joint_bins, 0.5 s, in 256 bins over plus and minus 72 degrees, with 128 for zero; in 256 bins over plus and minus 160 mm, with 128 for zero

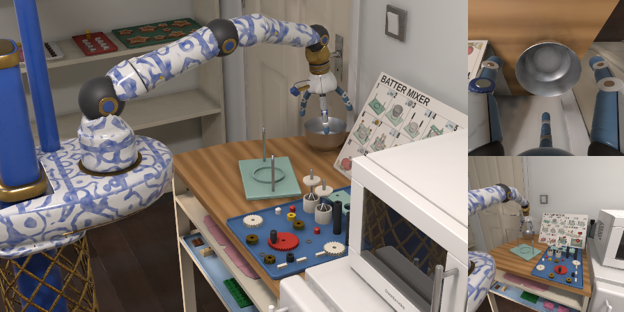R joints -2 68 15 42 -16 63 -47, 737 80 903, 15 1 -99, 50 86 8, 142, tips 0 -82 147, 71 41 147, -71 41 147. Torso joints 564. Base. Camera -266 -1564 1753, 35 82 -45, 91 -41 -4

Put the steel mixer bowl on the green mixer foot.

128 129 128 127 128 128 129 255 128 128 128 128 128 128 128 128 128 128 128 128 128
